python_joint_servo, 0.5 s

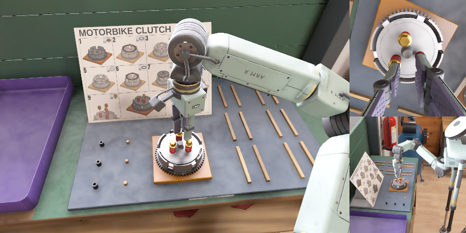R joints 43 108 -65 110 -63 106 -37, 614 116 132, 0 0 -100, 93 38 0, 21. Torso joints 580. Camera 225 178 590, 69 -7 -72, -9 -100 0
arm.servo_j([0.748, 1.888, -1.132, 1.921, -1.105, 1.847, -0.650])
arm.gripper.move(0.021)
torso.move(0.580)

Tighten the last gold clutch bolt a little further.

arm.servo_j([0.710, 1.889, -1.154, 1.871, -1.126, 1.852, -1.662])
